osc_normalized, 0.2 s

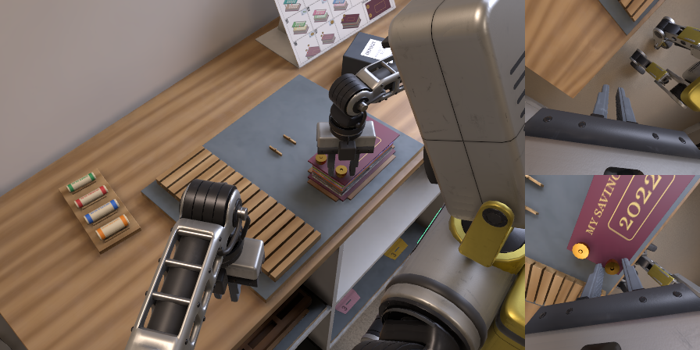R 362 -195 98, 0 1 -100, -79 -61 0, 34. L 313 218 250, 0 0 -100, -91 -42 -1, 14. Base. Camera 23 454 956, 42 -48 -77, -79 -61 -5

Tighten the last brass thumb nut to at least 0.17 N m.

[-0.002, 0.000, -0.001, -0.002, 0.001, 0.670, 0.39, 0.000, 0.000, 0.000, 0.000, 0.000, 0.000, 0.74, 0.000, 0.000, 0.000]
